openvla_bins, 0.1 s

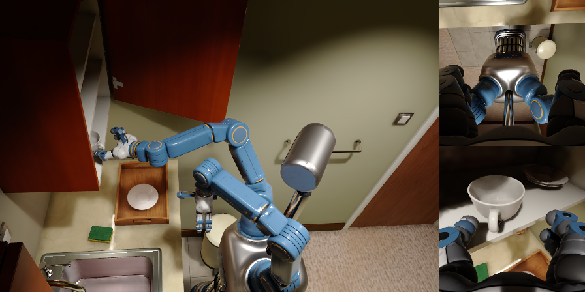R -410 -8 1314, -90 -16 41, 41 -67 62, 84, tips 0 -55 116, 15 52 118, -15 51 117. L -63 224 1250, -13 66 74, -14 -75 65, 115, tips 0 72 116, 15 -71 117, -15 -71 117. Camera 1532, 13 -66 -74

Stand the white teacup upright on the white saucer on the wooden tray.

127 130 127 128 133 130 144 128 131 128 128 126 128 128 126 128 128 128 128 128 128 128 255 128 128 128 128 128 128 128 128 128
